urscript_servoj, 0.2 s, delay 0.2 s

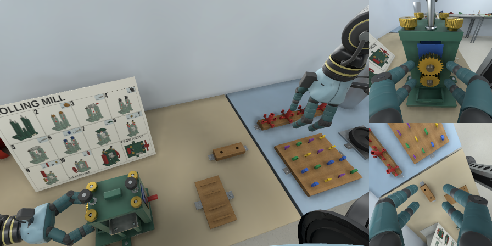R joints 132 100 -115 126 -85 107 58, 333 -398 1130, 0 0 -100, -87 50 0, 43, tips 18 -30 131, 19 30 131, -19 30 131, -19 -30 131. L joints 61 84 -111 110 -11 51 137, 304 192 958, 2 -95 -30, -100 -2 0, 54, tips 19 35 131, 19 -35 131, -19 -35 131, -19 35 131. Torso joints 791. Base. Camera 125 -21 1485, 60 -17 -78, -28 -96 0
servoj([2.3101, 1.7383, -2.0047, 2.1946, -1.4886, 1.8735, 1.0167]) # right
rq_move(156) # right
set_thumb([0.018, -0.030, 0.131]) # right
set_index([0.019, 0.030, 0.131]) # right
set_middle([-0.019, 0.030, 0.131]) # right
set_ring([-0.019, -0.030, 0.131]) # right
servoj([1.0731, 1.4684, -1.9340, 1.9145, -0.1874, 0.8924, 2.3895]) # left
rq_move(132) # left
set_thumb([0.019, 0.035, 0.131]) # left
set_index([0.019, -0.035, 0.131]) # left
set_middle([-0.019, -0.035, 0.131]) # left
set_ring([-0.019, 0.035, 0.131]) # left
set_torso([0.791])
set_base([0.000, 0.000, 0.0000])

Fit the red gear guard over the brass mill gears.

rq_move(155) # right
set_ring([-0.019, -0.031, 0.131]) # right
servoj([1.0664, 1.5119, -1.9219, 1.8161, -0.1894, 1.0306, 2.3695]) # left
rq_move(133) # left
set_base([0.000, 0.000, -0.0001])
